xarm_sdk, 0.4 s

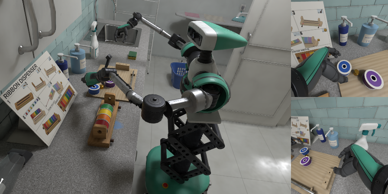R 553 -412 1114, -1 64 -77, 100 1 0, 22, tips 15 21 125, 15 73 125, 6 43 74, -10 40 66, -21 39 60. L 634 4 1012, 0 -58 -82, -100 0 0, 80, tips 15 1 124, 24 -94 125, 6 -94 125, -10 -41 66, -21 -39 59. Base. Camera 366 1059 1725, -3 -81 -59, -99 -5 13
right.set_servo_cartesian([552.9, -412.4, 1113.8, -179.9, -40.0, 90.5])
right.set_gripper_position(198)
right.move_thumb(15.3, 20.6, 124.7)
right.move_index(15.1, 72.7, 125.2)
right.move_middle(6.1, 43.2, 74.1)
right.move_ring(-9.7, 40.1, 65.8)
right.move_little(-21.0, 39.1, 59.8)
left.set_servo_cartesian([634.2, 3.8, 1012.3, 179.7, -35.3, -89.8])
left.set_gripper_position(710)
left.move_thumb(14.5, 1.2, 124.4)
left.move_index(24.2, -93.8, 125.3)
left.move_middle(6.0, -94.1, 125.2)
left.move_ring(-9.6, -40.7, 66.1)
left.move_little(-21.1, -39.4, 59.2)
base.move(0.0, 0.0, 0.0)

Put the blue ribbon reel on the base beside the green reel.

right.set_servo_cartesian([552.8, -412.6, 1113.8, -179.9, -40.0, 90.6])
right.set_gripper_position(199)
right.move_thumb(15.0, 20.0, 124.3)
right.move_index(15.4, 72.4, 125.2)
right.move_middle(6.1, 43.3, 74.3)
right.move_ring(-9.7, 40.2, 65.9)
right.move_little(-20.7, 39.0, 59.8)
left.set_servo_cartesian([643.3, -10.8, 989.4, 180.0, -43.1, -89.5])
left.move_thumb(14.5, 1.9, 124.4)
left.move_index(24.1, -94.5, 125.4)
left.move_middle(6.0, -94.3, 125.2)
left.move_ring(-9.7, -40.7, 66.1)
left.move_little(-20.8, -39.4, 59.3)
base.move(0.1, 0.1, 0.0)
